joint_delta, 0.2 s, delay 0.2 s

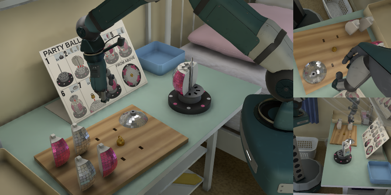R joints 27 49 78 60 -103, 535 -283 191, -23 -54 -81, 13 81 -58, 16, tips 17 25 106, 17 68 108, 6 44 75. Torso joints 691. Base. Camera 351 735 833, 5 -84 -55, -100 -5 -1

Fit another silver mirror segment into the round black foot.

R409557409551168501t500500500i500500500m500500500 B500500500
